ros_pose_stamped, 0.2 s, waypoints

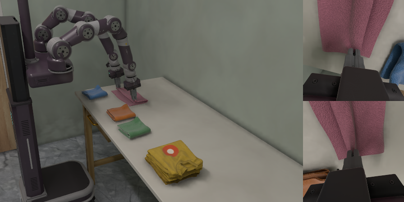R 506 -153 823, 15 0 -99, 99 2 15, 3. L 494 75 822, 14 0 -99, -99 -2 -14, 4. Base. Camera -290 -1797 1648, 44 79 -42, 88 -48 3
right_pose: {position: {x: 0.5056, y: -0.1531, z: 0.8232}, orientation: {x: 0.697, y: 0.714, z: 0.052, w: 0.051}}
right_gripper: {position: 0.0029}
left_pose: {position: {x: 0.4943, y: 0.0747, z: 0.8223}, orientation: {x: -0.711, y: 0.700, z: -0.048, w: 0.048}}
left_gripper: {position: 0.0040}
base: {forward: 0.0000, left: 0.0000, turn_left: 0.000}

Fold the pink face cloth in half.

right_pose: {position: {x: 0.5027, y: -0.1532, z: 0.8239}, orientation: {x: 0.696, y: 0.714, z: 0.052, w: 0.052}}
right_gripper: {position: 0.0015}
left_pose: {position: {x: 0.4883, y: 0.0751, z: 0.8225}, orientation: {x: -0.711, y: 0.700, z: -0.047, w: 0.048}}
left_gripper: {position: 0.0055}
